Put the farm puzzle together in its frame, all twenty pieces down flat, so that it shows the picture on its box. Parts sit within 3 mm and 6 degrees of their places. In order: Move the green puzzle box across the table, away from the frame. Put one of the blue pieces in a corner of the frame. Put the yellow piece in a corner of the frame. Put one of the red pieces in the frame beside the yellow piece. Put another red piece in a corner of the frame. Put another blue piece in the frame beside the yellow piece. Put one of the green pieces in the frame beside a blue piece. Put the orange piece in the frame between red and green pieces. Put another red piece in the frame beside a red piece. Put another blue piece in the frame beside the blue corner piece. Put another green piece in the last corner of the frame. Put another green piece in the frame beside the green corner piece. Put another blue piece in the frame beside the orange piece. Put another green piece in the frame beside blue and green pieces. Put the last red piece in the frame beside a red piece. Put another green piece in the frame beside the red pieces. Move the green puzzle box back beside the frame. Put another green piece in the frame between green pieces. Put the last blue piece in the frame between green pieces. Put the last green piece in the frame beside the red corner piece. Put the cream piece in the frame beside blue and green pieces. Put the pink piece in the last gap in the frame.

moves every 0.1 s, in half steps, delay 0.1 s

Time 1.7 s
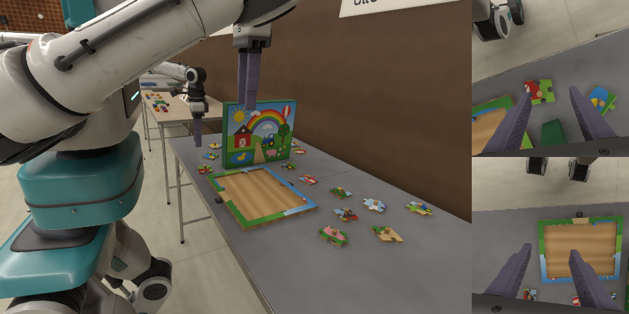C523 R505529394500600500475500597058e503481321 L460586479500600500475500597059e391510508

L497500500 B489500534
B485499543
L499500501 B482499552
L497500500 B480499560
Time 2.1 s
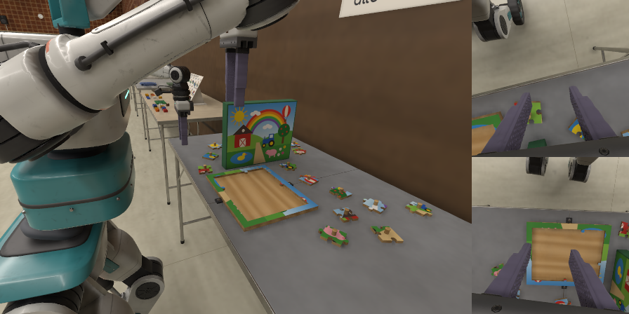C523 R495529404500600500463500593058e503481332 L439586483500600500462500593059e367510503

R499500501 B478499566
L497500500 B477498571
B476498575
R500498500 B475498576
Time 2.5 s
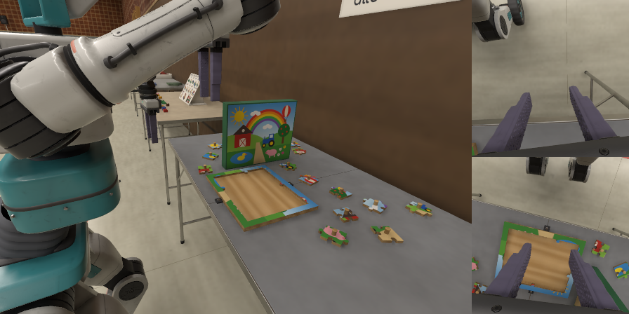C523 R476529419500600500443500582058e499481350 L404586484500600500443500582059e329510487

B475498575
B476498574
B477499570
B479499565
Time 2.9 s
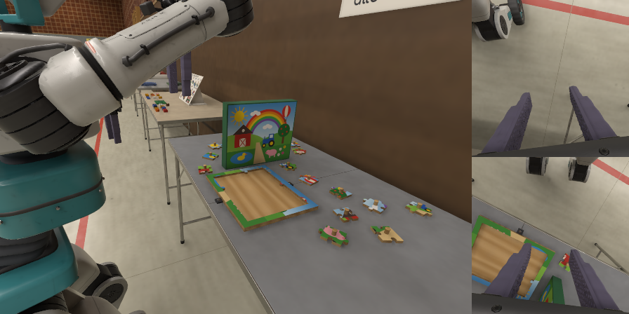C523 R452529429500600500426500567058e491481368 L368586476500600500426500567059e294510462

B481499559
B483499551
Le500496500 B486499541
R501502499 L500500500 B490500531
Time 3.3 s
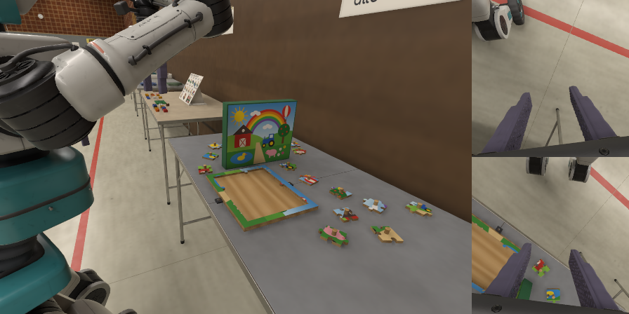C523 R435529433500600500416500554058e483481379 L344586465500600500416500554059e274510439

R503502500 L501500501 B494500521
L501500501 B497500510
R503500500 B503500505
B512500508
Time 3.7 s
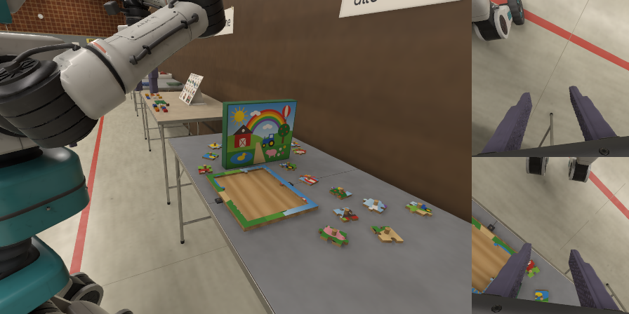C523 R431529434500600500414500551058e481481382 L339586463500600500414500550059e270510434

B523500516
L501502504 B534501523
R500502503 L500502503 B544502530
B551502535
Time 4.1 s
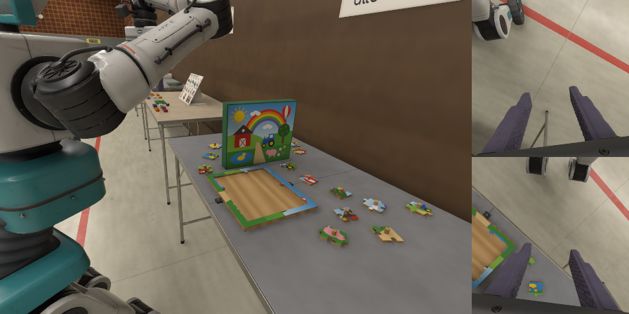C523 R432529450500600500411500545058e486481401 L338586472500600500410500544059e271510439

B557502540
R499500501 L499500499 B561502543
B564502544
B564503544
